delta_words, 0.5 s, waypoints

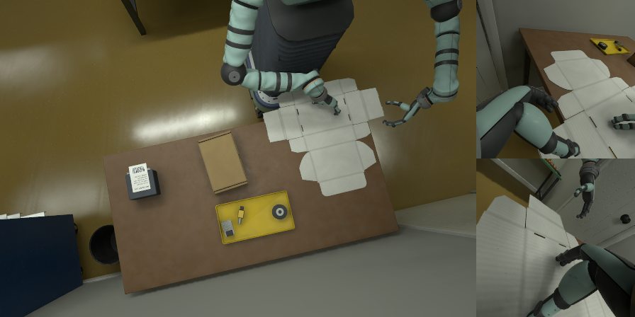R 367 1243 392, 3 100 -4, 91 -4 -42, 81, tips 13 -11 103, 18 89 104, 4 90 105. L 592 1177 349, -80 54 26, -1 -44 90, 62, tips 13 -2 105, 18 -77 105, 3 -77 105. Base. Camera 1975, 0 99 14, 100 0 0

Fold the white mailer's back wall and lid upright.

R left 1 down 2 away 2 tipnear 15 tipright 4t500500500i500500500m500500500 L down 7 near 12 tipaway 3 ccw 1 tipleft 13 close 1t500499499i500500500m500501500 B500500500
